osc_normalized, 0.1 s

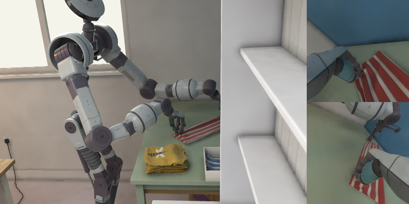R 531 68 807, 1 0 -100, 63 78 1, 0, tips 19 54 151, 32 61 154, 6 65 153. L 807 370 805, 0 0 -100, -64 -77 0, 0, tips 21 -52 152, 30 -67 154, 6 -65 152. Base. Camera 907 -1690 1685, -26 90 -35, 96 26 -7

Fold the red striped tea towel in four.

[-0.004, -0.001, 0.000, 0.000, 0.000, 0.000, 0.71, -0.006, -0.090, 0.018, 0.006, 0.083, 0.011, -0.002, 0.043, 0.004, 0.001, 0.005, 0.002, 0.000, 0.000, 0.000, 0.68, -0.006, 0.094, 0.021, 0.001, -0.074, 0.012, -0.002, -0.049, 0.007, 0.000, 0.000, 0.000]
